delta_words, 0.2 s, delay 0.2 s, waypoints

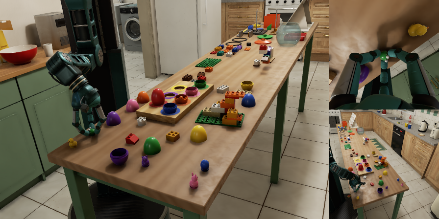R -289 466 900, 0 100 0, -95 -1 30, 21, tips 0 -18 152, 17 10 152, -15 9 153. Base. Camera 487, -3 41 91, 100 8 0

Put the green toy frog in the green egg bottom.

R right 20 up 35 away 1 tipaway 0 close 14t500504499i496498499m506497498 B500500500
